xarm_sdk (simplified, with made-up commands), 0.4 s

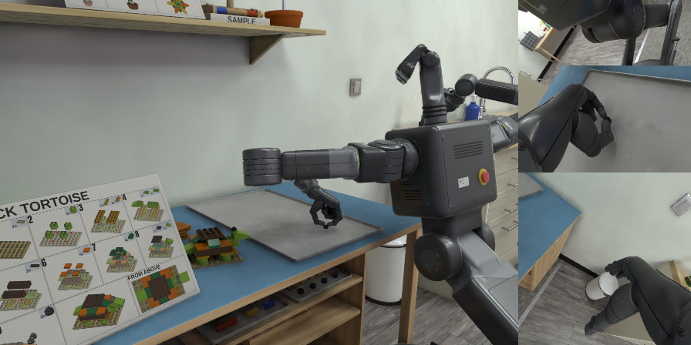R 321 -388 1003, 0 0 -100, 100 0 0, 96, tips 15 -12 123, 21 106 124, 4 106 125, -13 107 122, -28 104 102. L 291 202 761, 0 0 -100, 57 82 0, 0, tips 18 -35 106, 19 -54 108, 6 -44 69, -10 -40 60, -21 -39 55. Base. Camera -657 1149 1254, 79 -57 -23, -58 -81 0
right.set_servo_cartesian([320.6, -388.0, 1002.7, -180.0, -0.1, 90.0])
right.set_gripper_position(850)
right.move_thumb(14.9, -12.0, 123.1)
right.move_index(21.1, 105.6, 124.2)
right.move_middle(3.9, 106.3, 125.3)
right.move_ring(-12.6, 106.7, 121.6)
right.move_little(-28.2, 104.4, 102.2)
left.set_servo_cartesian([290.5, 201.9, 761.2, 180.0, 0.1, 145.2])
left.set_gripper_position(0)
left.move_thumb(17.9, -34.5, 106.3)
left.move_index(18.8, -54.4, 107.9)
left.move_middle(6.2, -43.7, 68.6)
left.move_ring(-9.6, -40.3, 60.2)
left.move_little(-21.1, -39.4, 54.5)
base.move(0.0, 0.0, 0.0)

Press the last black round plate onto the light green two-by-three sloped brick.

right.set_servo_cartesian([320.3, -387.8, 1002.9, -180.0, -0.1, 90.0])
left.set_servo_cartesian([291.7, 213.8, 833.9, 179.9, 0.0, 145.2])
left.move_thumb(17.9, -37.6, 104.4)
left.move_index(19.1, -51.2, 106.8)
left.move_middle(6.3, -44.7, 65.6)
left.move_ring(-10.6, -41.5, 58.5)
left.move_little(-20.8, -40.8, 52.9)
